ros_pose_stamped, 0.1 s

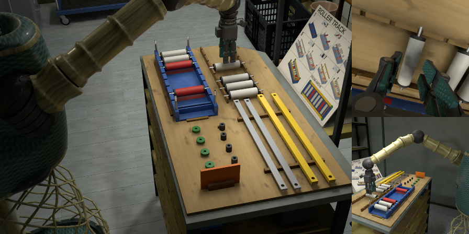R 892 46 79, -1 0 -100, -27 -96 0, 42. Base. Camera 12 -1339 989, 33 73 -60, 89 -45 -5
pose: {position: {x: 0.8915, y: 0.0463, z: 0.0788}, orientation: {x: 0.991, y: -0.134, z: -0.003, w: 0.001}}
gripper: {position: 0.0415}
base: {forward: 0.0000, left: 0.0000, turn_left: 0.000}

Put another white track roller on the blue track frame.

pose: {position: {x: 0.8919, y: 0.0475, z: 0.0715}, orientation: {x: 0.991, y: -0.134, z: -0.003, w: 0.001}}
